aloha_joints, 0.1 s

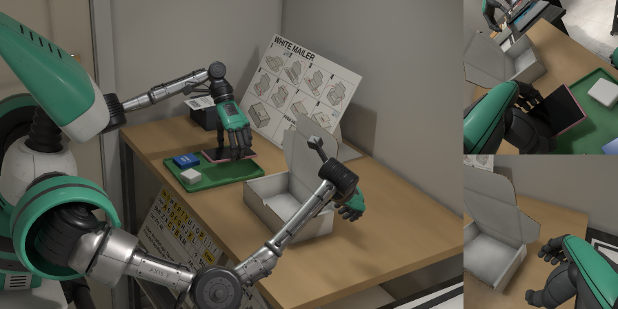R joints 73 29 -23 74 64 -88 21, 672 -192 959, -17 48 -86, 98 18 -10, 60, tips 15 9 124, 21 85 125, 4 85 125, -13 85 122, -28 87 109. L joints 82 38 -42 55 93 -97 -73, 630 266 890, 0 0 -100, -8 100 0, 67, tips 15 -6 125, 21 -88 125, 4 -88 125, -12 -85 122, -27 -83 109. Torso joints 166. Base. Camera -95 -1323 1834, 37 80 -48, 91 -41 2
[1.424, 0.663, -0.732, 0.965, 1.619, -1.693, -1.268, 0.70, 0.015, -0.006, 0.125, 0.021, -0.088, 0.125, 0.004, -0.088, 0.125, -0.012, -0.085, 0.122, -0.027, -0.083, 0.109, 1.279, 0.504, -0.395, 1.288, 1.110, -1.528, 0.359, 0.63, 0.015, 0.009, 0.124, 0.021, 0.085, 0.125, 0.004, 0.085, 0.125, -0.013, 0.085, 0.122, -0.028, 0.087, 0.109, 0.166, 0.000, 0.000, 0.000]

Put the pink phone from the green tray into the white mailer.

[1.382, 0.703, -0.706, 1.188, 1.587, -1.589, -0.945, 0.55, 0.015, -0.021, 0.124, 0.021, -0.078, 0.125, 0.004, -0.084, 0.125, -0.012, -0.084, 0.122, -0.027, -0.084, 0.109, 1.278, 0.504, -0.395, 1.288, 1.110, -1.528, 0.358, 0.63, 0.015, 0.009, 0.124, 0.021, 0.085, 0.125, 0.004, 0.085, 0.125, -0.012, 0.085, 0.122, -0.028, 0.087, 0.109, 0.166, 0.000, 0.000, 0.000]
